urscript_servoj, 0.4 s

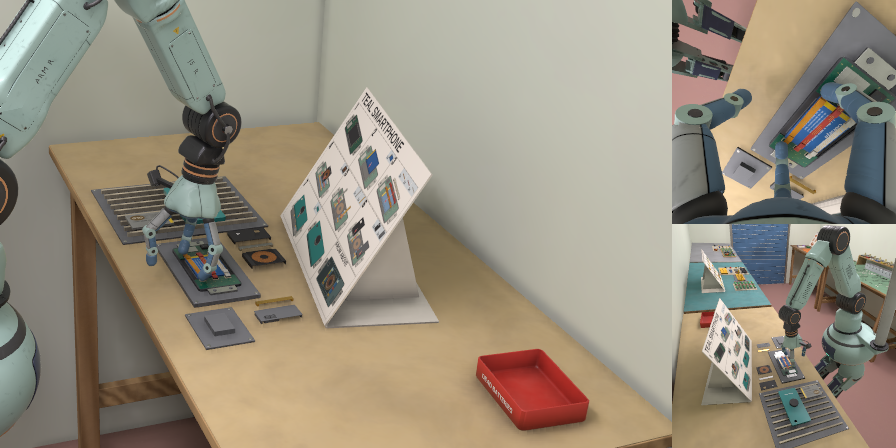R joints -17 21 121 1 40 14, 321 117 35, -20 -1 -98, 98 4 -20, 90, tips 0 -49 147, 50 24 147, -49 24 147. Torso joints 240. Base. Camera -189 -1517 907, 40 82 -42, 91 -41 7
servoj([-0.2895, 0.3746, 2.1083, 0.0089, 0.6966, 0.2446])
rq_move(93)
set_thumb([0.000, -0.049, 0.147])
set_index([0.050, 0.024, 0.147])
set_middle([-0.049, 0.024, 0.147])
set_torso([0.240])
set_base([0.000, 0.000, 0.0000])

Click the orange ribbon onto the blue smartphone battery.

servoj([-0.2899, 0.3633, 2.1088, 0.0097, 0.7058, 0.2451])
rq_move(121)
set_index([0.035, 0.020, 0.145])
set_middle([-0.035, 0.020, 0.146])
